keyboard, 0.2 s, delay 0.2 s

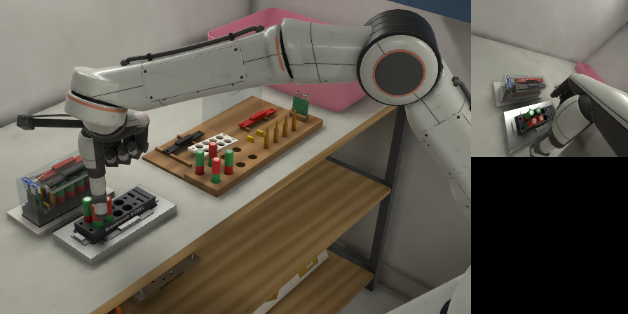R -209 698 1002, -1 100 6, -6 -6 100, 91, tips 22 -11 176, 21 140 179, 9 62 105, -14 57 94, -31 55 85. Camera 1604, 2 54 84, 100 -4 0

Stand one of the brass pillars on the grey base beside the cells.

> d28 r9 w28 x25 thumb 0 7 0 index 0 -4 0
